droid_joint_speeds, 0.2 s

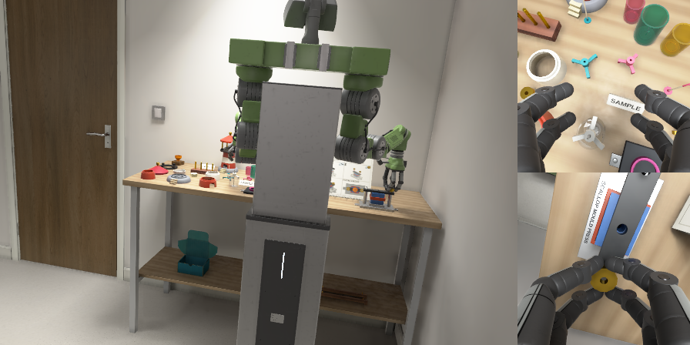R joints 29 -7 83 26 46 -129 -3, 479 -422 102, -1 0 -100, 94 33 -1, 0, tips 19 -7 146, 18 9 145, -18 9 146, -18 -8 146. L joints 15 -24 72 69 31 -101 119, 568 330 149, 52 15 -84, 24 -97 -3, 64, tips 18 40 147, 18 -40 146, -18 -40 146, -18 40 147. Torso joints 810. Base. Camera -1416 -90 544, 96 15 -22, 17 -98 8

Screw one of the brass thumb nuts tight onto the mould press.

[0.01, 0.02, 0.25, -0.42, -0.11, 0.21, 1.82, 1.00, 0.000, 0.000, 0.000, 0.000, 0.005, 0.005, 0.000, 0.005, 0.005, 0.000, -0.005, 0.000, 0.00, 0.00, 0.00, 0.00, 0.00, 0.00, 0.00, 0.49, 0.000, 0.000, 0.000, 0.000, 0.000, 0.000, 0.000, 0.000, 0.000, 0.000, 0.000, 0.000, 0.000, 0.000, 0.000, 0.00]
